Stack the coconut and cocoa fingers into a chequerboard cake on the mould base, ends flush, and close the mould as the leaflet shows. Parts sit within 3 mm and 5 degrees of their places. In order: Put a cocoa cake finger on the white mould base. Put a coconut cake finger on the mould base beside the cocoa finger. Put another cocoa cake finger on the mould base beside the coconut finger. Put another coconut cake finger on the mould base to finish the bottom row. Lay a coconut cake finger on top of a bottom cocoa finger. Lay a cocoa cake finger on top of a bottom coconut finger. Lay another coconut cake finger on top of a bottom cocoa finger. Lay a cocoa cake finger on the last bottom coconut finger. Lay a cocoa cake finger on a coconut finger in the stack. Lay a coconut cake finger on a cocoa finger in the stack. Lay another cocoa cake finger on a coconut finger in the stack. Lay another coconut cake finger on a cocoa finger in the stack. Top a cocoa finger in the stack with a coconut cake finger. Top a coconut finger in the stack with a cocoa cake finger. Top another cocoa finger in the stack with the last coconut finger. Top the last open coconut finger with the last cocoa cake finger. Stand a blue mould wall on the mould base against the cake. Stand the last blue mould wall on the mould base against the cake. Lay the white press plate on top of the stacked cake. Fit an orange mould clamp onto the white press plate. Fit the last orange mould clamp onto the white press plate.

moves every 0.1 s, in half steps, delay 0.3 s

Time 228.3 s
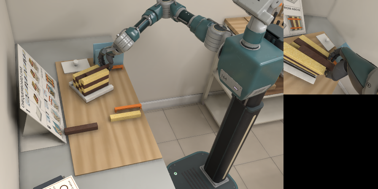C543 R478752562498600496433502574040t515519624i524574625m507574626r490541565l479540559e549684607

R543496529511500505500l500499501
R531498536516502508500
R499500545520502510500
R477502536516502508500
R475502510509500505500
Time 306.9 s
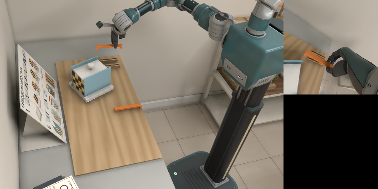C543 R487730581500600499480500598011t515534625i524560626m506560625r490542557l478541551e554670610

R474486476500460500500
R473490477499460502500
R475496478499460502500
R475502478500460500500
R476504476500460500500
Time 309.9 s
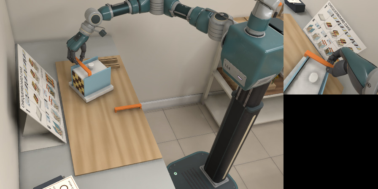C543 R445735547502600500424501435011t515534625i524560626m506560625r490542557l478541551e537675595

hold
hold
hold
R503506504493498496500
R502514505488498494500
R502512505
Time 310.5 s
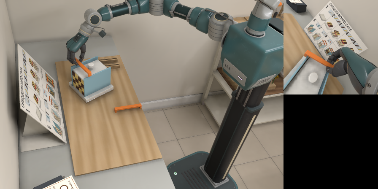C543 R445735547501600500425501434011t515534625i524560626m506560625r490542557l478541551e537675594

R502502501496500498500
hold
hold
hold
hold
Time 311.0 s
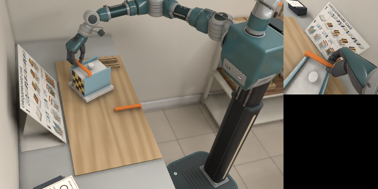C543 R445738548505600494425500433011t515534625i524560626m506560625r490542557l478541551e536676593

R504502500498500499500
R503504499496500498500
R502506501496500498500
R503508499497500496500
R506506496
R507504495500500500500
R507502495503500504500
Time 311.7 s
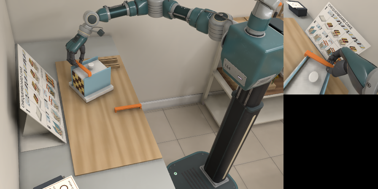C543 R445739548506600493425499433011t515534625i524560626m506560625r490542557l478541551e536677593

R507502495506500505500
R507504495506500505500
R505506498506500505500
R504508497504500505500
R503508499503500504500
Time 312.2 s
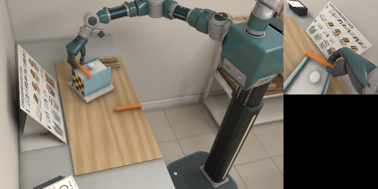C543 R445740548505600494425500433011t515534625i524560626m506560625r490542557l478541551e536677593

R503508499
R504504500502500501500
hold
hold
hold
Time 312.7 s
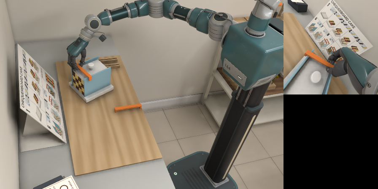C543 R445743547502600497425499433011t515534625i524560626m506560625r490542557l478541551e536678593

hold
Rt500511497i499494498m500496499r500501499
Rt500504499i500498500m500499500
Rt500499500i500501500m500501500r500499500
Rt500499500i500501500r500499500
Rt500498500i500502500m500502500
Rt500498500i500502500m500502500
Rt500495500i500506500m500505500r500500501l500500501
Rt500493500i500508500m500507500r500498503l500500503
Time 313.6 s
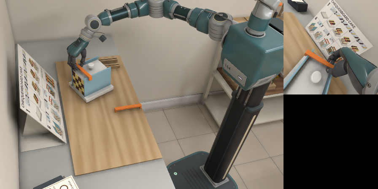C543 R445743547502600498425500433015t515532625i524561626m506561625r490542556l478541551e536678593

Ri500506499r500499506l500499503
Rr500499504l501498505
Rr500500503l501499504
Rr500500502l500500503
Rr500500502l500500502
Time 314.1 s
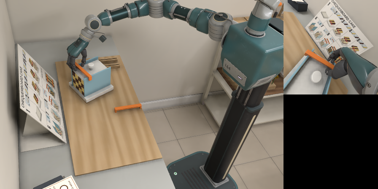C543 R445743548502600498425500433029t515525625i524569625m507569625r490541561l478541554e536678594

Rr500500502
R503494499r500500502
R503480499r500500502l501500501
R504462497r500500502
R513452493500496500500
R522452489500490500500
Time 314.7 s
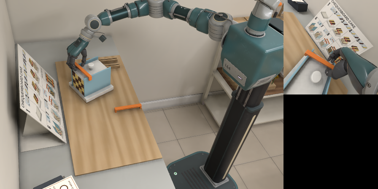C543 R445742548502600498425500433030t515524625i524569625m507569625r490540565l478539559e536678594

R536470478500480500500
R550488468502472501500
R561502460502466501500
R567506458500462500500
R568508459500462500500
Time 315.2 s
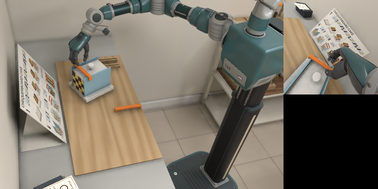C543 R450733545502600498432500426031t515524625i524569625m507569625r490540566l479539559e538675596

R567506458500462500500e509494509
R567506458500462500500
R567506458500462500500
R569510457500462500500
R568512456500462500500
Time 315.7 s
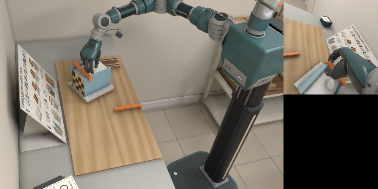C543 R467735534501600500460500408031t515524625i524569625m507569625r490540566l479539559e542675600

R567516458500462500500
R567520458500462500500
R568532459500462500500
R567544458500462500500
R563564461500464500500
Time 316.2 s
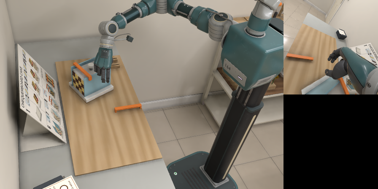C543 R483738524500600500493500400031t515524625i524569625m507569625r490540566l479539559e542675600

R557578464500468500500
R542588475500476500500
R529586483500484500500e483526476
R518572491500492500500
R509552496
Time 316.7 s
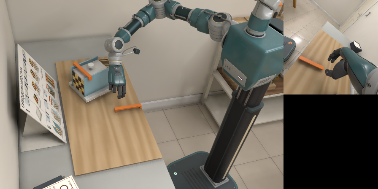C543 R499754514500600500524500403031t515524625i524569625m507569625r490540566l479539559e540680597

R505530498
hold
hold
hold
hold
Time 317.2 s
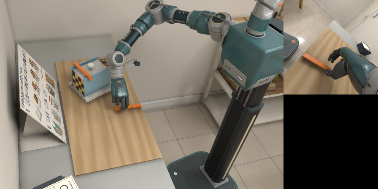C543 R502768513500600500529500404031t515524625i524569625m507569625r490540566l479539559e537685592

R505518503t500504499i500499500m500498500
R506536505500498500500t500507499i500496500m500495500
R507538504t500506500
R504524500i500496500m500495500
R504512500t500503500i500496500m500495500
Rt500504500i500496500m500495500
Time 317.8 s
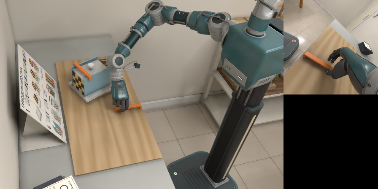C543 R502773513500600500529500404023t515529624i524567625m507566625r490540566l479539559e537687592

Rt500505500i500496500m500495500
Rt500499500i500496500m500499500
Ri500496500
Ri500495500
Rt500508499i499500500m500497499
